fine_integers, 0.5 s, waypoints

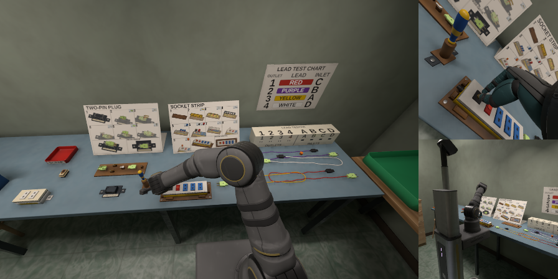R 426 313 69, 0 -1 -100, 100 0 0, 0, tips 13 31 104, 14 45 106, 5 38 53. Base. Camera 23 154 725, 73 -5 -68, -7 -100 0
42636,31313,6903,22184,22204,-85,0,1289,3095,10383,1361,4511,10602,533,3775,5277,0,0,0

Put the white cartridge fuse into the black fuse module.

42701,31308,6318,22178,22210,-76,31,1374,3894,10120,1480,3710,10346,532,3777,5269,-8,-24,0
